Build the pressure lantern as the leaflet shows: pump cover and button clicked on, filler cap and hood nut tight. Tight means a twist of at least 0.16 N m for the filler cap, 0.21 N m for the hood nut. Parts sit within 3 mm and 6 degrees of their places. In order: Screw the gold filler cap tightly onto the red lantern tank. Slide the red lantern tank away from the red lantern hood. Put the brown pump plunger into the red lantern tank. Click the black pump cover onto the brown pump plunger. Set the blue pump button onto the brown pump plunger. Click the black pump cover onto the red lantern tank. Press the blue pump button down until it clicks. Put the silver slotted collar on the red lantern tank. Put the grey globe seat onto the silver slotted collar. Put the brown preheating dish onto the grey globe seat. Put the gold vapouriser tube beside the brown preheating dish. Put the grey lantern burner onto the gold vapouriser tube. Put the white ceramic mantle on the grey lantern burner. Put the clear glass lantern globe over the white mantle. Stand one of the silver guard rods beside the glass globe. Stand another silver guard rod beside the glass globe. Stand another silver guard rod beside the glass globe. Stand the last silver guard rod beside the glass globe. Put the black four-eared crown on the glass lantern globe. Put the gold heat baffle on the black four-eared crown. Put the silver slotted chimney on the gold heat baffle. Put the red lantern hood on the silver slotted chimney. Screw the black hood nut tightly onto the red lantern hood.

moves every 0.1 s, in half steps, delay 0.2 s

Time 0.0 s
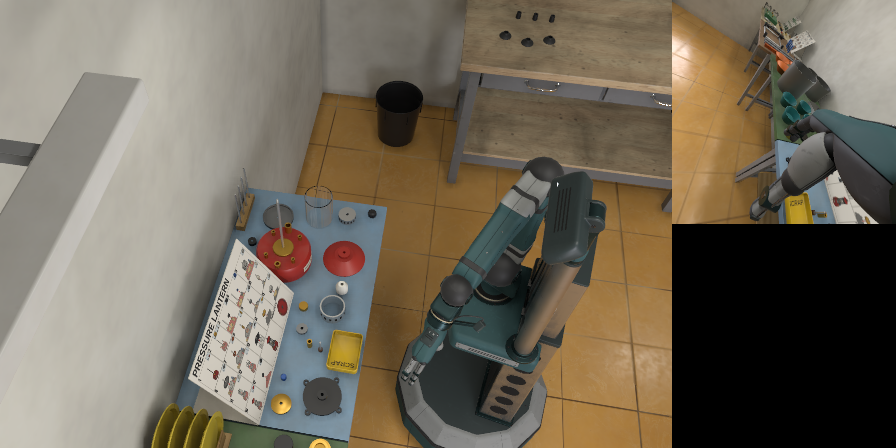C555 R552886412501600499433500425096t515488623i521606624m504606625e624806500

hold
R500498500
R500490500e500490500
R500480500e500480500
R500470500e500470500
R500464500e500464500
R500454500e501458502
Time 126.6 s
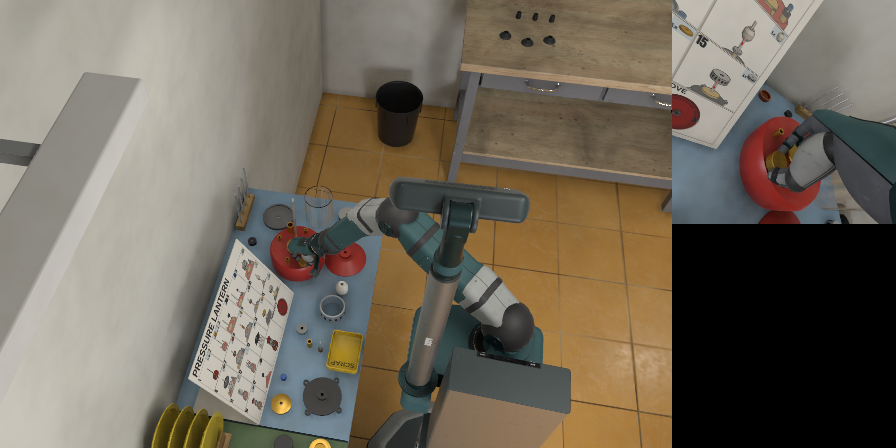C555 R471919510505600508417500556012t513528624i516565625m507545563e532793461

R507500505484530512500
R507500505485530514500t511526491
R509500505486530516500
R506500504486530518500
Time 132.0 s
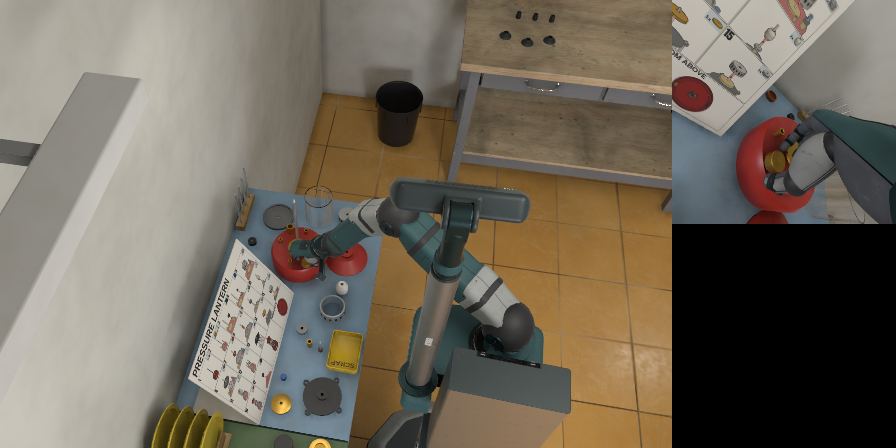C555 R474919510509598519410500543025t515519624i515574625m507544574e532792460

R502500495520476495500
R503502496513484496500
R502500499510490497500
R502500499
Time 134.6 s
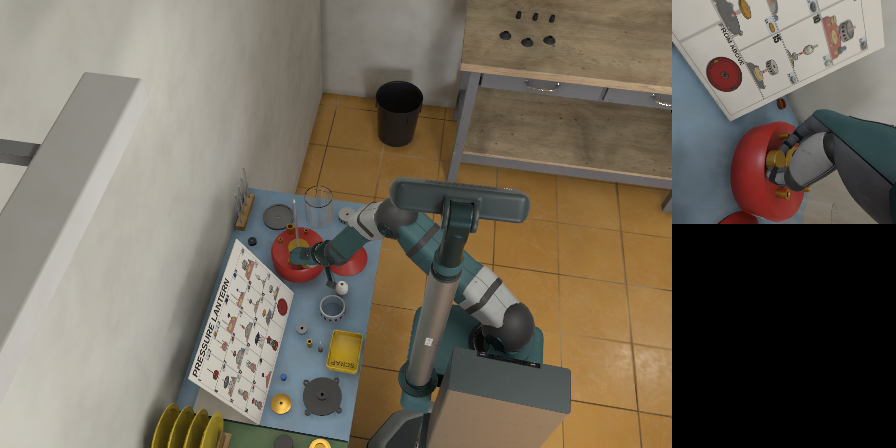C555 R474919509508591540402500520013t515528624i515567625m507544573e531792459

R500498500492508502500m500500497
R500498500488512504500m500500497
R501498502484518503500
R500498504480524505500m500500497
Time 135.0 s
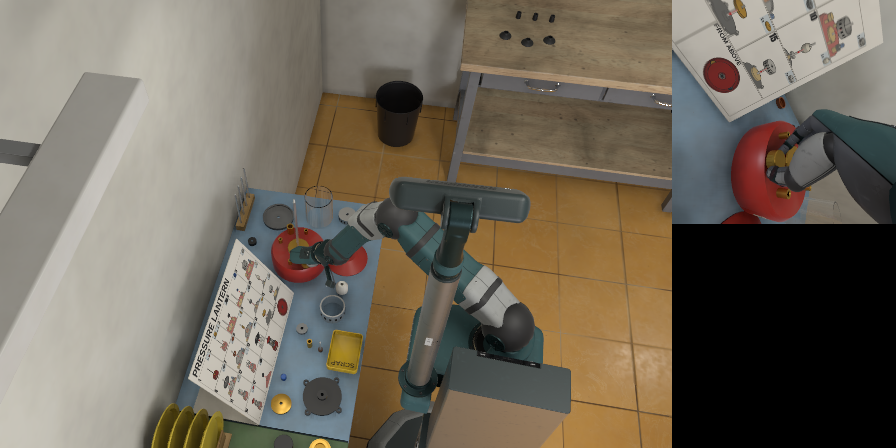C555 R474919509509592537403500523012t516528624i515566625m507544569e532792459

R502498504479526508500
R502498504480528510500m500500497
R503498505482528509500
R503498505484524508500t506524492m500501498
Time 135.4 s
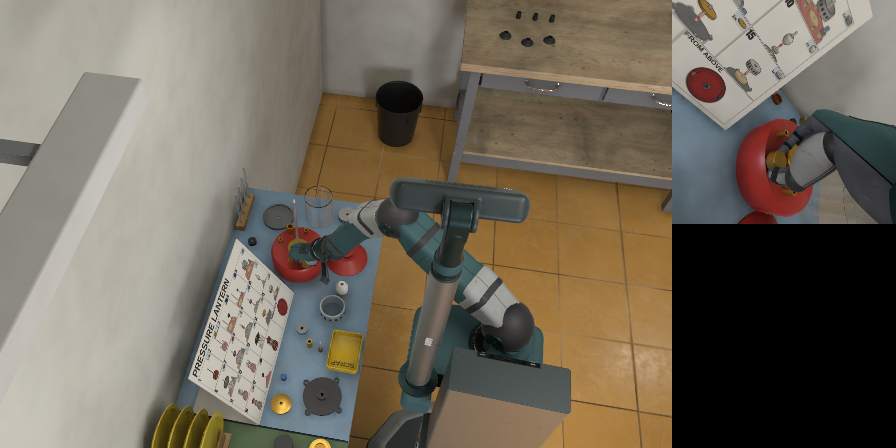C555 R474919509510597524407500537011t513529624i515566625m507544566e532792460

R503498505487520506500
R504496503491514504500t509524492
R504496503
R504496503499504503500
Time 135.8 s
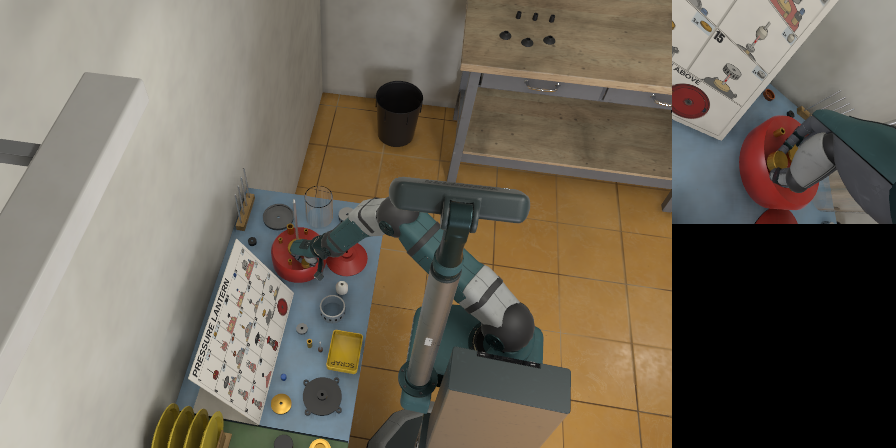C555 R473919509507599511415500552011t510529624i515565625m507545563e533792460

hold
hold
R504498503498504501500t511524492
R504498503496508502500
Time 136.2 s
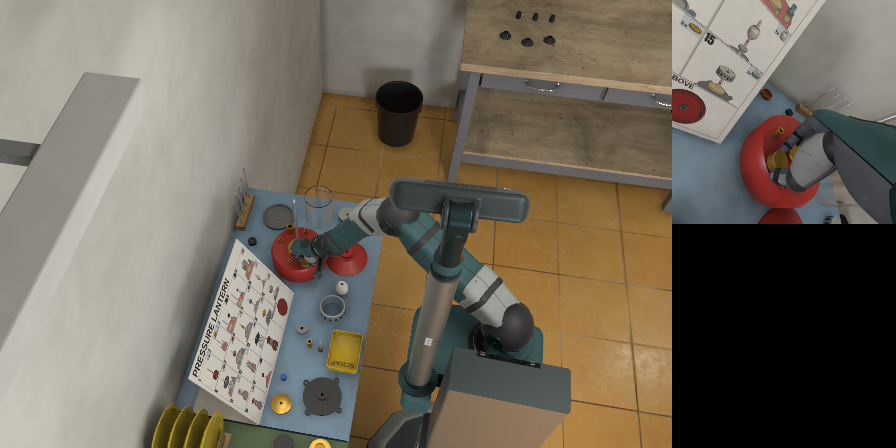C555 R473919509506599509417500555012t510529624i515565625m507545563e533792460

R504498503492514506500
R504498504489520510500
R507496505487526511500t512525491i504477492
R507498505487528513500
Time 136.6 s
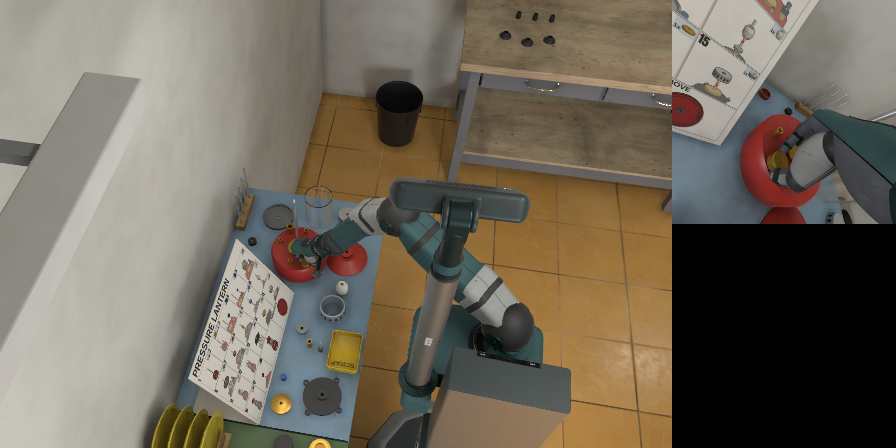C555 R473919509504600506419500559012t511528624i515565625m507545563e533792461

R506498504486530516500
R505498502486532516500
R505498502486532516500
R506498504486532518500
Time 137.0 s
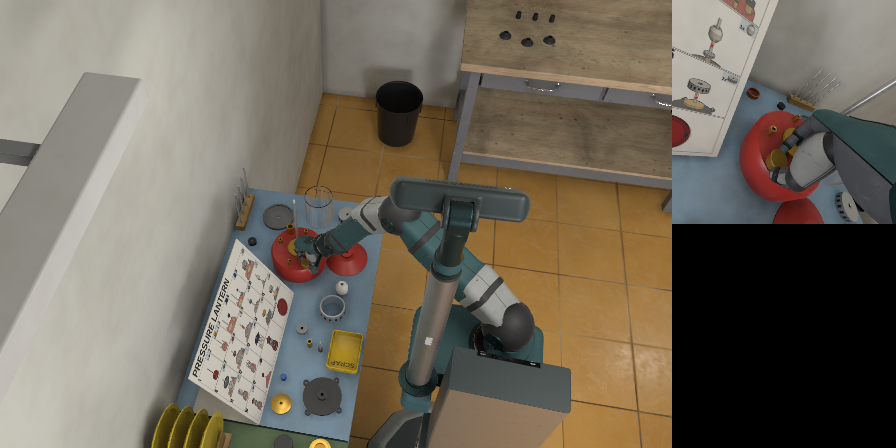C555 R474919510496600496431500573011t512529623i516566625m507545563e534792461

R506498504487530520500
R509500505488530521500
R511500504488530521500t511524491
R511500504491528522500
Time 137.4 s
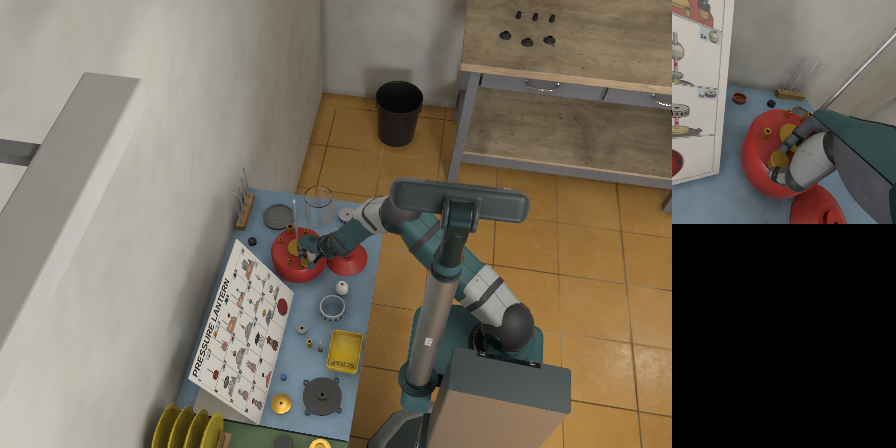C555 R474919509482598489448500585011t513529623i516566625m507545563e534792462

R512500505491528522500
R513500505492528524500t501520493i503477491
R513502500491524522500t493514495i504479491
R513504496495520521500t493504500i503483493
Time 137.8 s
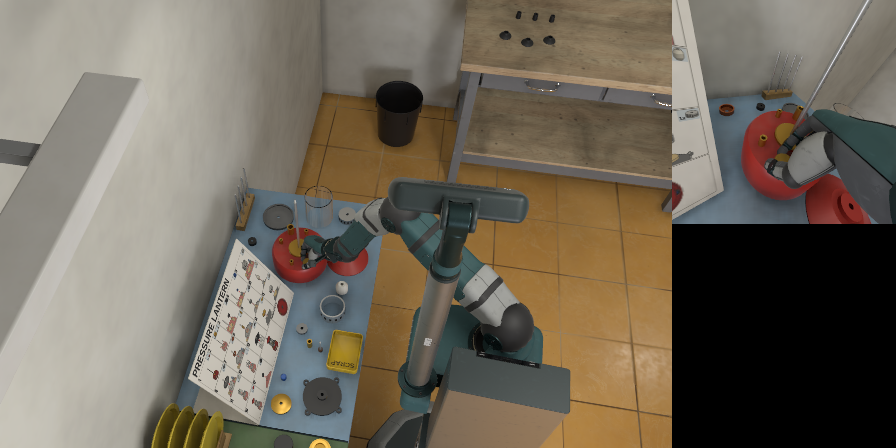C555 R473919510464593488466499594000t525539621i516560624m507545563e534793463

R509502496496514515500t494504499i502483493
R507502496498508510500t494505498
Rt495507498i503481492
hold
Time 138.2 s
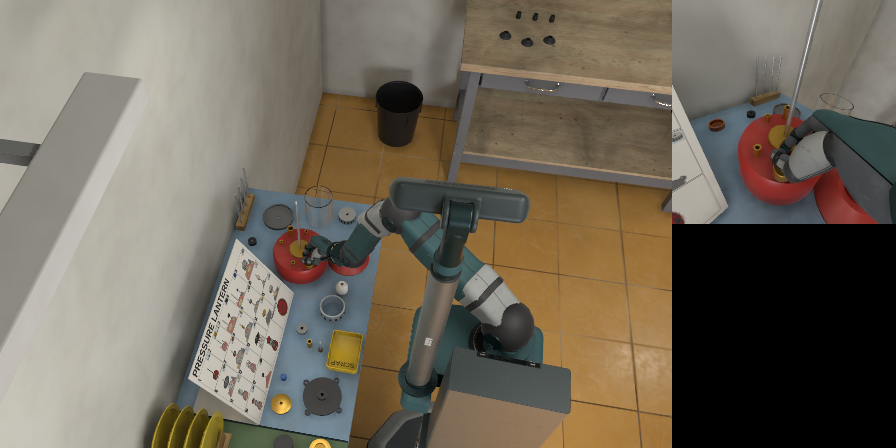C555 R474919510449586490480500598000t523548618i517555623m507545563e535795464

Rt492489506i499507502m499499511
Rt492491506
hold
R507506496t492493504
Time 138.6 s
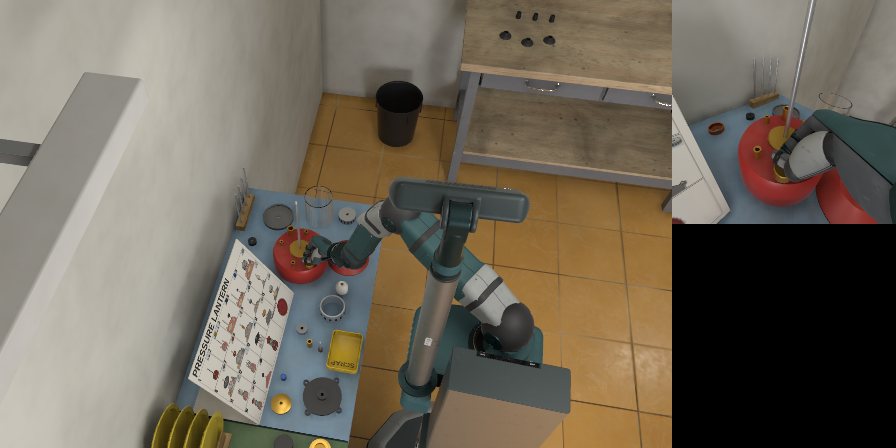C555 R474919510447584491481499598000t523549619i516555624m507544565e535795464

Ri500499500
Rt494501499i502488496m500500498
Rt495511495i503479492m500500497
Rt496515492i504476490m500500497
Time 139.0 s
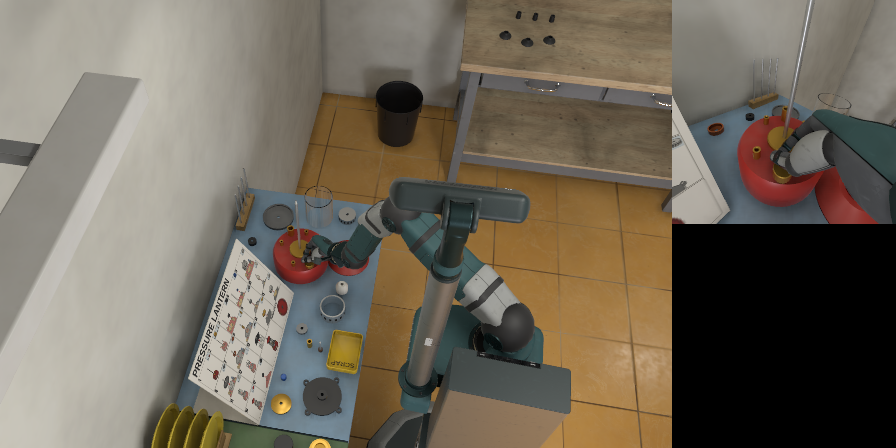C555 R474918510447584491481499598000t523549622i516561625m506544574e535795464

Rm500500497
Ri504479491
Rt494503498i502488495m500500499
R505504497t492484503i500505500m500500502
R505502497t492471504i499517501
Rt492470504i499518501m500500502
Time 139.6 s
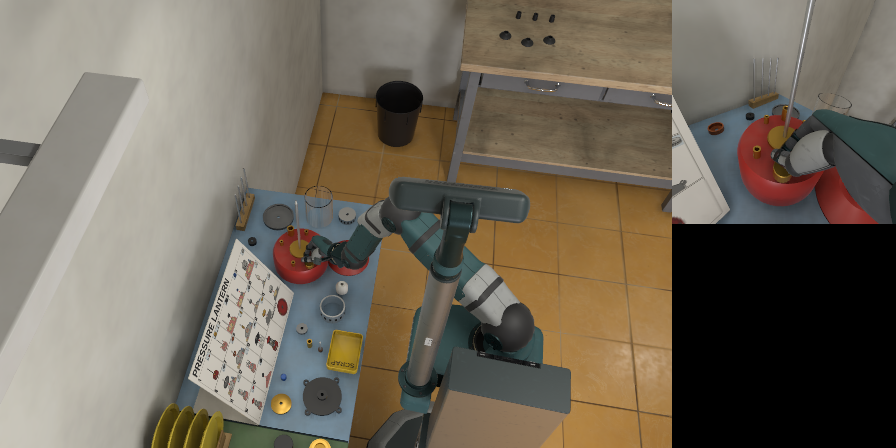C555 R474918510447584491481499598000t523551620i516556624m506544570e535795464

R506506495500498496500t491469504m500500502
R504510496500494491500t490475501m500500502
R500506500504488485500t493485499i500501500m500500502
R498498501505482479500t499499500
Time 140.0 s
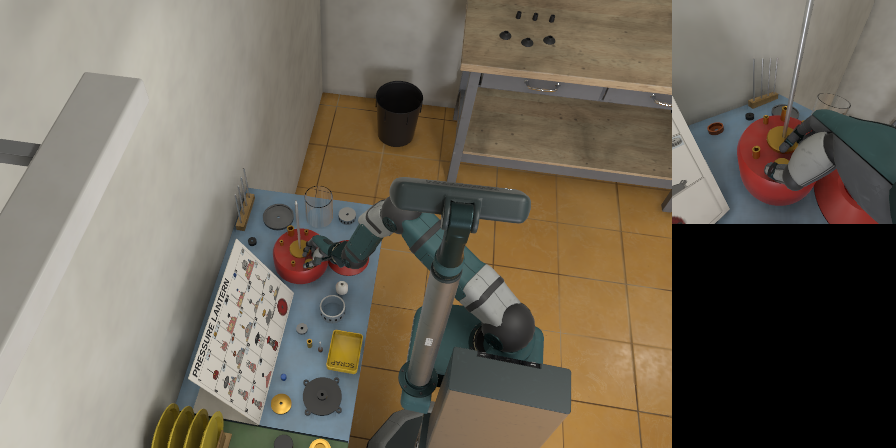C555 R475918510448585490481500598019t519525624i515573625m506544572e535794464

R497498499506476477500t502506500
R497498499507474474500i500501500
R497498499510472475500
R497498499511470477500
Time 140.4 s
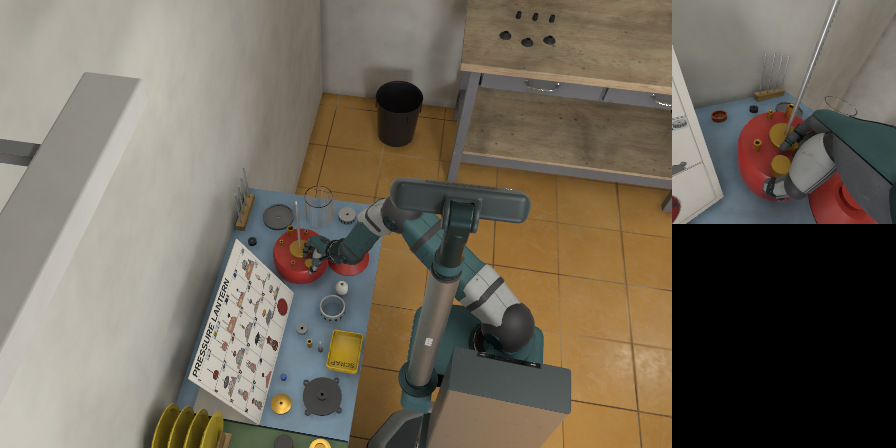C555 R475919510461591488470500595029t513515624i515574625m506544574e535793463

R496498497511470477500
R496498497512470479500
R496498497513470480500
R496498497514468482500
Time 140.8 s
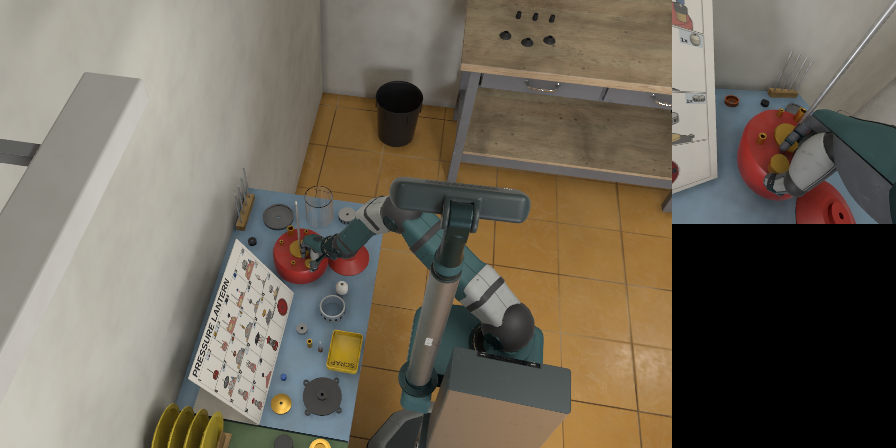C555 R475919510479597489451500587025t515519624i515574625m506544574e535792463

R498498496515468481500
R500500496516468483500
R498498496517468485500
R498498496517468485500
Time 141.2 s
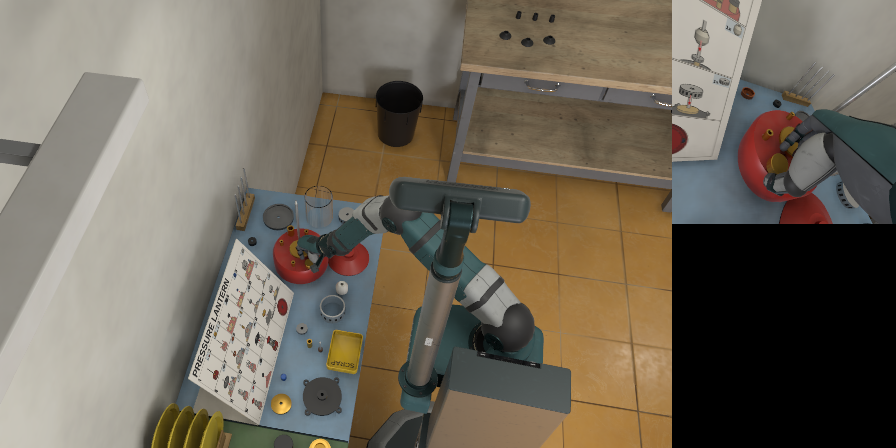C555 R475919509495600495433500574025t515519624i515574625m506544574e534792462

R500500496517470485500
R500500496518470487500
R499500494519470488500
R499500494520470490500
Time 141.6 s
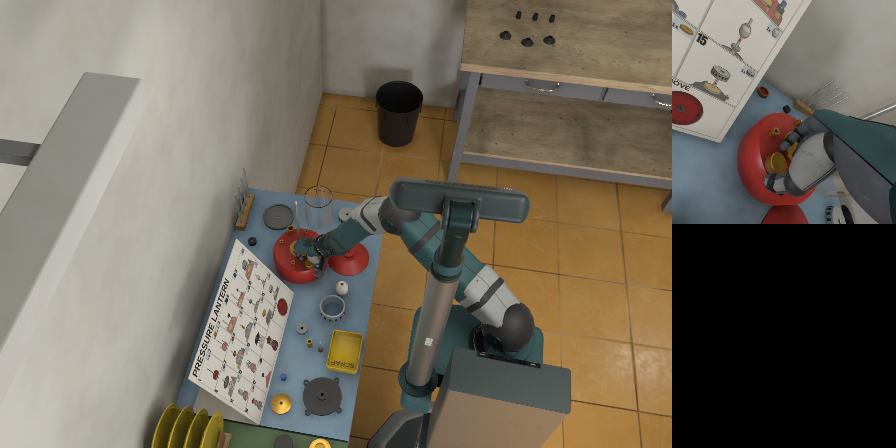C555 R476919509505600508418500557025t515519624i515574625m506544574e534791461

R503502492522470489500
R504502494522470491500
R502500495523472493500
R502502495520476495500
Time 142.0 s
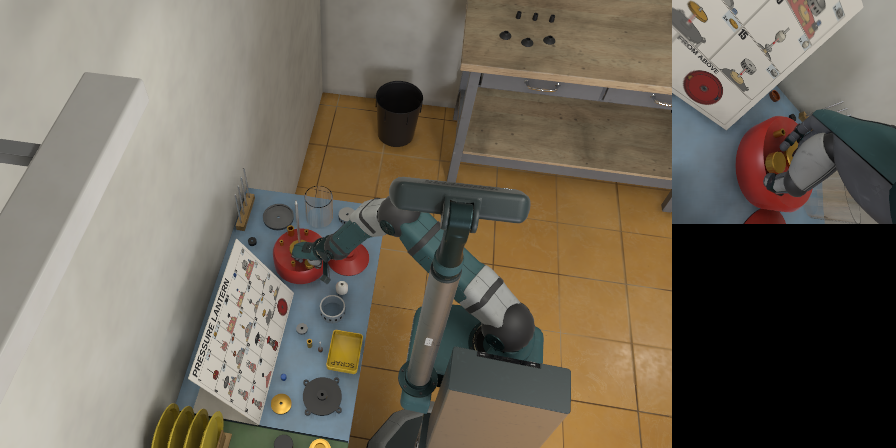C555 R476919509510597523408500538025t515519624i515574625m506544574e533791460

R503502496513484496500
R502500499508490498500
R502500499
R502500499502498499500
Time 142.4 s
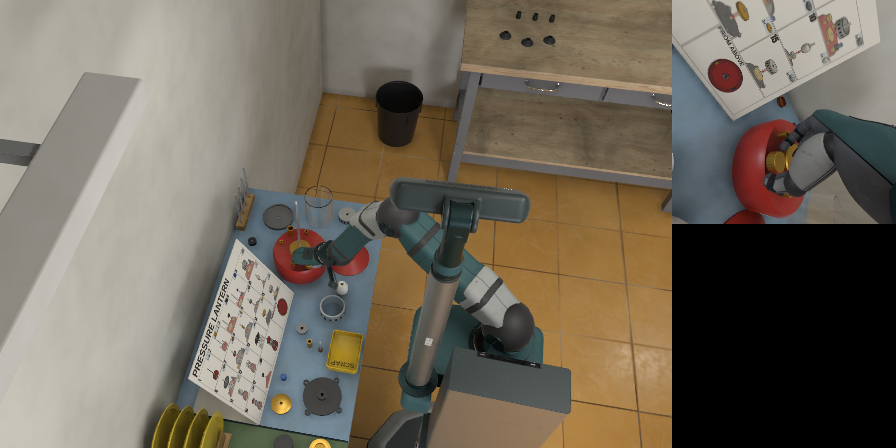C555 R476919508509592538403500522025t515519624i515574625m506544574e532791459

hold
hold
Rt501504500i500496500
hold
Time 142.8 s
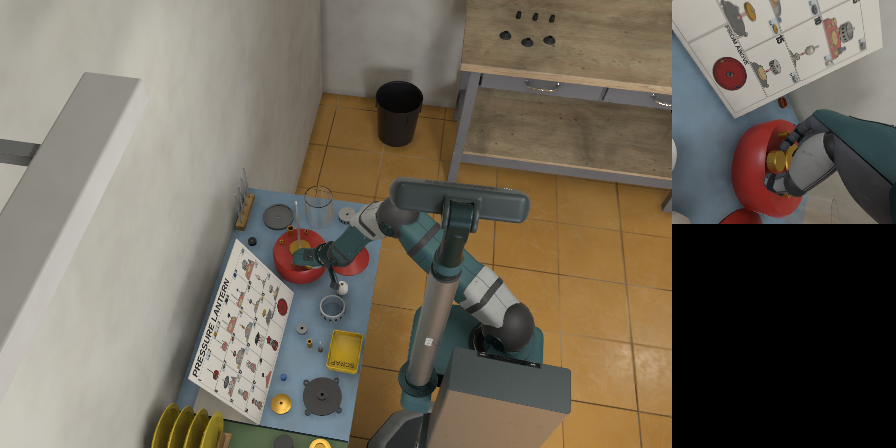C555 R476919508508591540402500520025t515519624i515574625m506544574e532791459

Ri499496500
Rt500503500i500496500
Rt500503500i500496500
Rt500503500i500495500
Rt500503500i500495500
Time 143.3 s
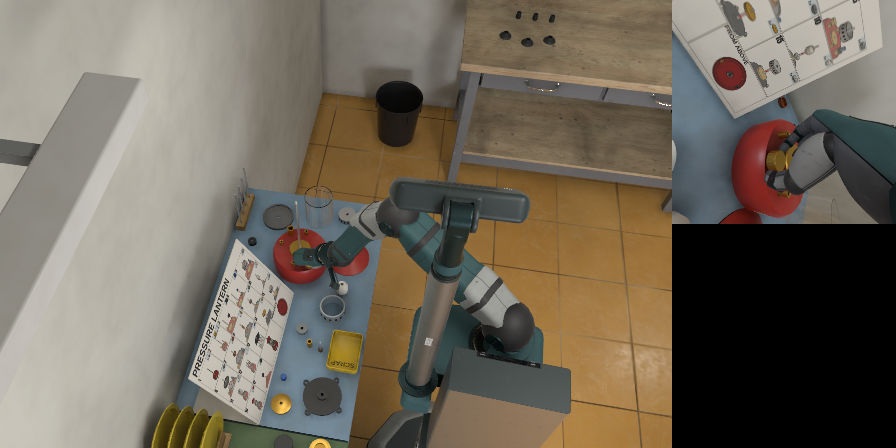C555 R476919508508591540402500520019t515523624i515570625m506544574e532791459

Rt500503500i500501500
Rt500503501i500501500
Rt500503500
Rt500503499i501492498
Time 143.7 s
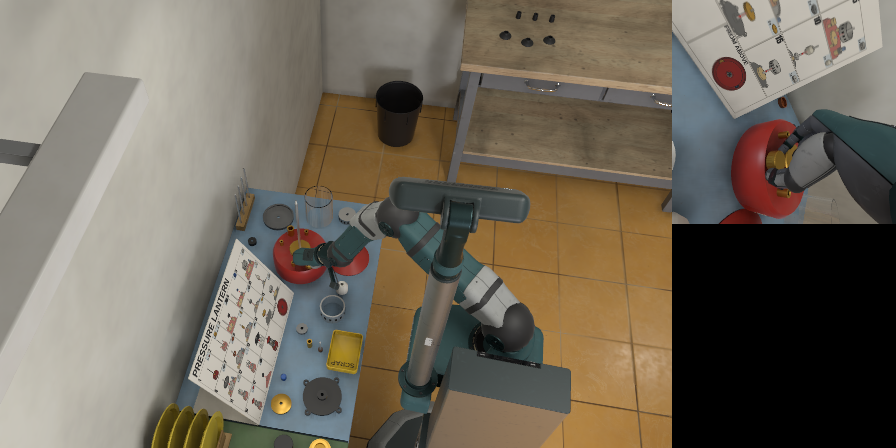C555 R476919508508591540402500520015t516526624i515568626m506544574e532791459

Rt501512496i502482495m500500497
Rt502521493i504474491
Rt502524492i504474491m500500497
Rm500500497
R499498498498502501500m500500497
R500498500495506503500m500500497
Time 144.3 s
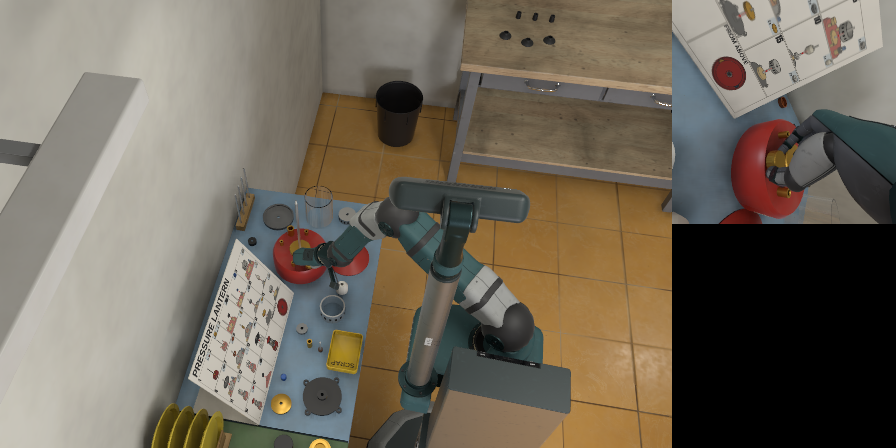C555 R476919508508591540402500520012t516528624i516566625m506544571e532791459

R500498500490512503500m500500497
R501498502486516503500
R501498502482522504500m500500497
R502498504479526508500
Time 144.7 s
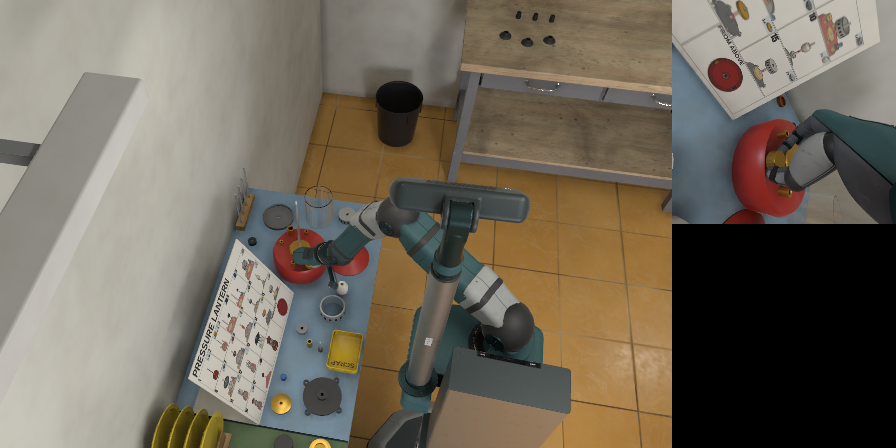C555 R476919508509593536403500524012t516528624i516565625m506544568e532791459

R502498504479528508500m500500497
R502498504479528508500
R502498504482526509500
R502498504487522509500t508523492m500501499
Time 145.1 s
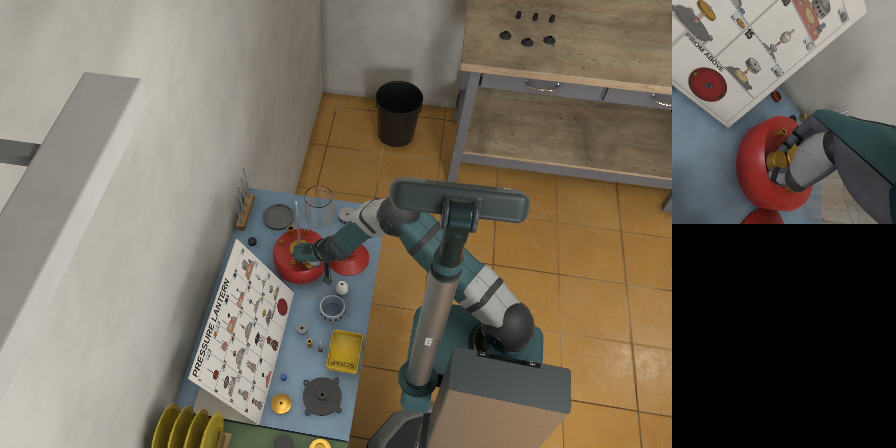C555 R476919508509597521409500540011t513528624i516565625m506544565e533791460

R504498503492516506500
R504498503495510503500
Rt510524492
R503498501498502501500
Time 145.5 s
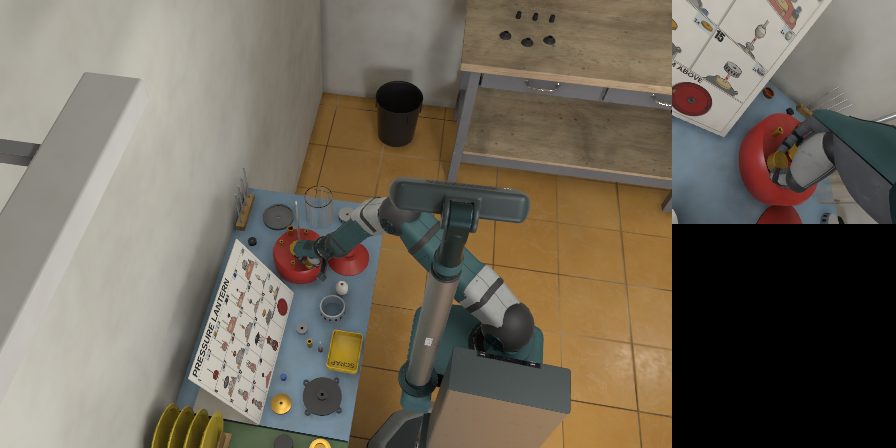C555 R476919509506599510416500554011t511528624i517565625m506545563e533791460

Rt511524492
hold
Rt512524491
R504498503498504501500
R504498503497508504500
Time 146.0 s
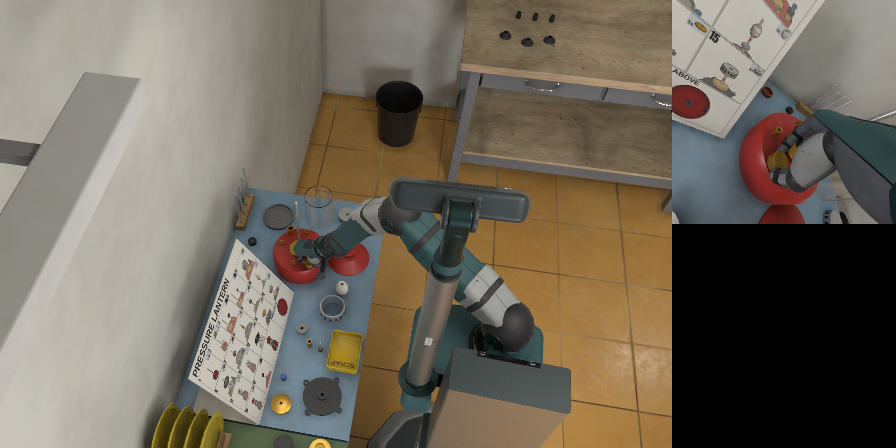C555 R476919508506599509417500555012t511528624i517565625m506545563e533791460

R504496503492514506500t513524491
R504496504489520510500
R505498506487526511500t506523492
R508498507487528513500t497519494i503477491
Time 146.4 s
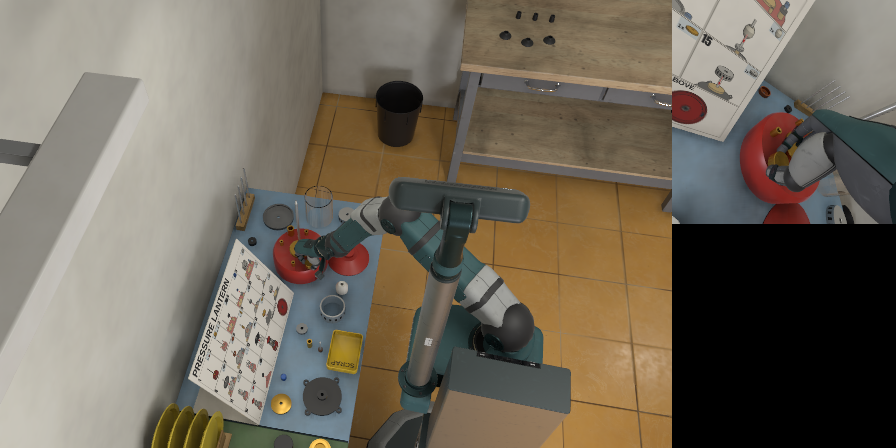C555 R476919508504600505420500561009t521531623i517564625m506545563e533791461

R511500504485530514500t493509498i502484493
R511500504486532516500
R511500504486530516500t493507498i501483493
R511500504486530518500t491491506i498509503m500498512
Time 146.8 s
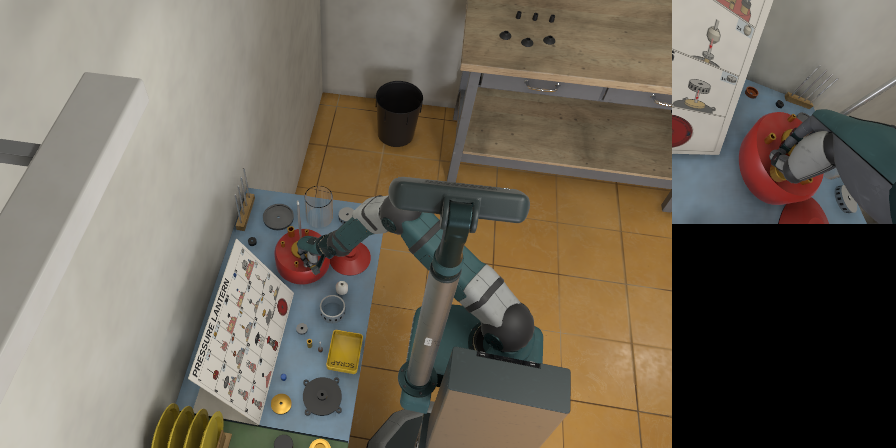C555 R476919509494600495434500575000t524547619i518553623m506545563e534791461

R510500502487530520500t492492505
R510502502487530520500t492494504
R511506499487528520500t492497503
R513506498490528521500
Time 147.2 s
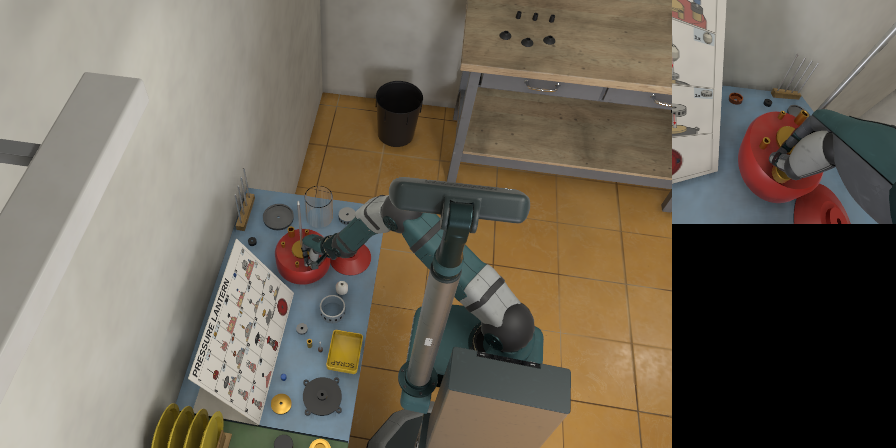C555 R476918509479597489451499587000t522545622i516560625m507543573e535791462

R513508498491526522500t494497501i501495499m500501500
R512508501492526524500t495507496i503485495m500500498
R511508499493524521500t496516492i504476491m500500497
R511508499494520519500t496519490i504476489m500500497
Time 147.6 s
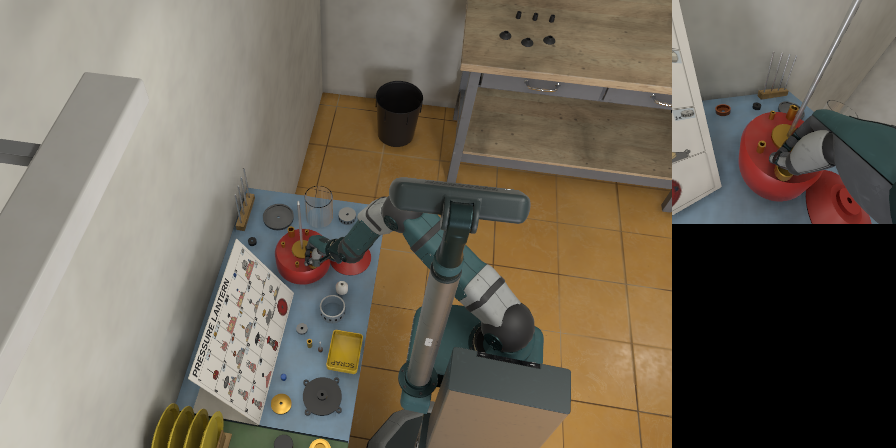C555 R476918509462592488468499595000t522547623i516560625m507543574e535792463

R511506499495514513500i504478490m500500497
R510504497498510510500t496516492m500500497
Rt492493503i499504501m500500503
Rt494499500i501494498m500500503
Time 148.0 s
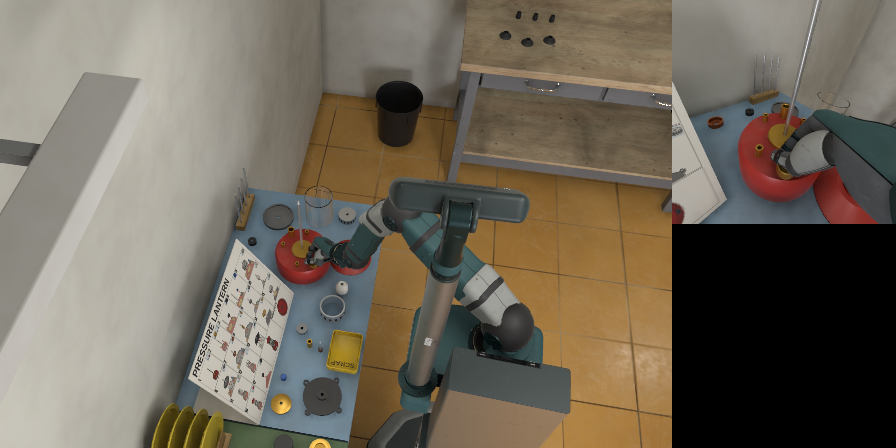C555 R476919509450586490480500598000t522550621i516556624m507543571e535793464

Rt495509496i503485494m499500500
Rt497516491i505476489m500500497
hold
Rm500500497
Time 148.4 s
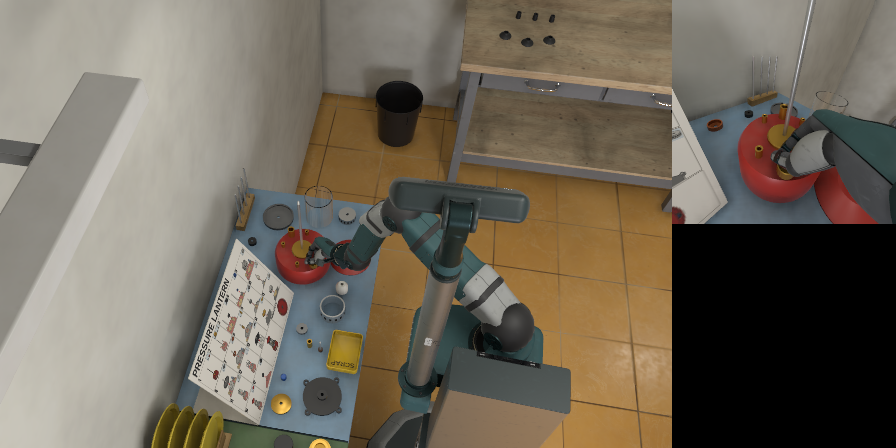C555 R476919509448585491481499598000t522550621i516557625m506543572e535794464

Rm500500497
Rt496513493m500500497
Rm500500497
Rm500500497
Rm500500497
Ri504478490
Rt495503498i503487494m500500501
R508500498t493483503i500504499m500498504
